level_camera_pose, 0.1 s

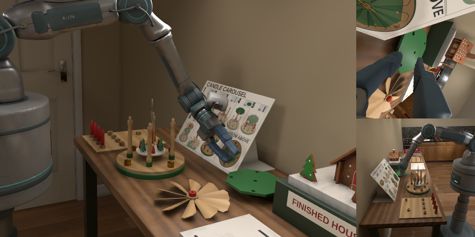R 200 390 1093, 57 55 -61, 36 -84 -41, 30. Base. Camera 481, 1 25 97, 100 -5 0
R550598523557555439536416459030 B500500500

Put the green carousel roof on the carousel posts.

R550599523559553440537415461030
